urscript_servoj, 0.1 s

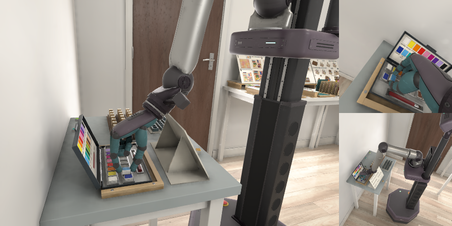R joints -11 76 -1 91 21 -29 4, 613 82 36, 10 10 -99, 97 -23 8, 6, tips 15 32 125, 15 64 126, 6 43 72, -10 41 64, -21 39 57. Torso joints 849. Base. Camera 774 505 300, -52 -81 -28, -85 53 5
servoj([-0.1884, 1.3207, -0.0160, 1.5798, 0.3713, -0.4990, 0.0689])
rq_move(239)
set_thumb([0.015, 0.032, 0.125])
set_index([0.015, 0.064, 0.126])
set_middle([0.006, 0.043, 0.072])
set_ring([-0.010, 0.041, 0.064])
set_little([-0.021, 0.039, 0.057])
set_torso([0.849])
set_base([0.000, 0.000, 0.0000])

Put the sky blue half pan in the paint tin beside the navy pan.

servoj([-0.1949, 1.3284, -0.0197, 1.5736, 0.3860, -0.4994, 0.0688])
rq_move(248)
set_thumb([0.015, 0.035, 0.124])
set_index([0.015, 0.061, 0.125])
set_middle([0.006, 0.043, 0.071])
